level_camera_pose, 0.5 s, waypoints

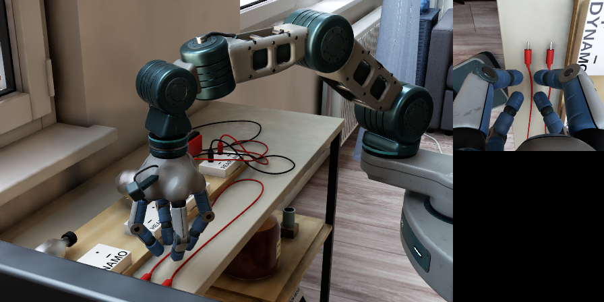R -86 506 866, 0 100 0, -34 0 94, 30, tips 0 -24 157, 24 0 157, 0 24 158, -24 0 157. Base. Camera 576, 0 37 93, 100 0 0
R479627467500600500466500594030t500500500i500500500m500500500r500500500 B500500500

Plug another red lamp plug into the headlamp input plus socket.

R478641464500600500466500594029t500499500
